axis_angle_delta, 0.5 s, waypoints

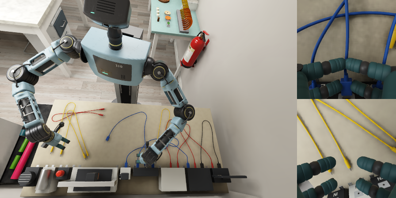R 500 -219 101, 0 0 -100, 22 98 0, 26, tips 19 -21 109, 19 21 109, -19 21 109, -19 -21 109. L 473 299 25, 1 0 -100, -21 98 0, 0, tips 19 4 108, 19 -7 108, -19 -13 108, -19 13 108. Base. Camera 549 212 984, -47 1 -88, -22 97 13

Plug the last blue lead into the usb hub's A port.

right position: -0.1 0.0 0.0; rotation: 0.99 0.09 0.04 0.1; gripper: 2.7; thumb: 0.0 0.0 0.0; index: 0.0 0.1 0.0; middle: 0.0 0.0 0.0; ring: 0.0 0.0 0.0
left position: 1.2 0.3 0.0; rotation: -0.19 0.98 -0.03 0.1; thumb: 0.0 -1.0 -0.8; index: 0.0 1.5 -1.3; middle: 0.0 1.7 -1.3; ring: 0.0 -1.6 -1.2
base: 0.0 0.0 0.0
